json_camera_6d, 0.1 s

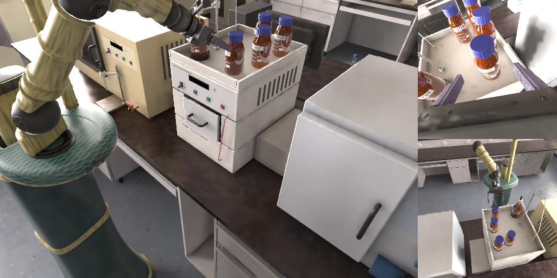R 34 -328 987, 70 16 70, 53 55 -65, 102. Camera 951, -1 -76 -65
{"arm": {"position": [0.034, -0.328, 0.987], "rotation": [0.486, -0.822, -0.298, 0.530, 0.548, -0.648], "gripper": 0.102}}

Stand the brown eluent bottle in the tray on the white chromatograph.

{"arm": {"position": [0.012, -0.337, 0.963], "rotation": [0.488, -0.821, -0.296, 0.530, 0.548, -0.647], "gripper": 0.102}}
